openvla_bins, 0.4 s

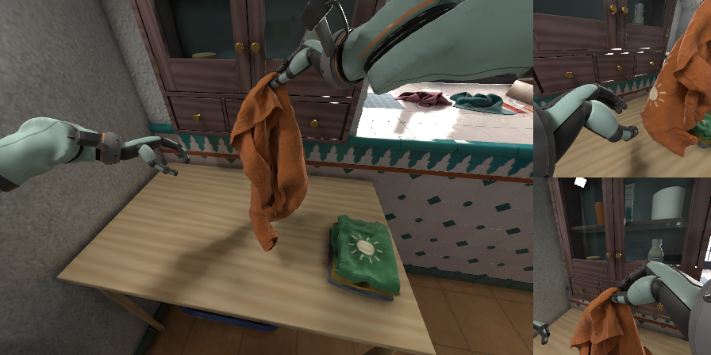R 17 -171 342, -72 24 65, 20 -83 52, 0, tips 14 34 106, 18 44 106, 4 39 106. L -205 -29 453, 73 61 31, -30 69 -65, 35, tips 13 -17 104, 18 -64 105, 4 -66 105. Base. Head 10 33. Camera 1390, -2 -77 -64

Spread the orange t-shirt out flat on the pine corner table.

122 117 141 131 148 140 0 128 128 128 128 128 128 128 128 128 153 137 131 118 119 100 128 128 128 128 128 128 128 128 128 128 128 128 128 128 128
